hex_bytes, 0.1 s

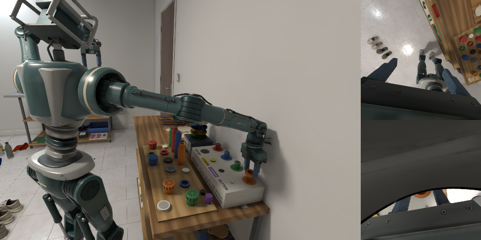R 331 459 687, 7 100 2, 29 0 -96, 49. L -524 80 1142, 0 100 0, 90 0 -44, 110. Base. Camera 583, 2 32 95, 100 -5 0

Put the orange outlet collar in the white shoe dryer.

7FB7FE856800800800A9E800800800800800800000800800800
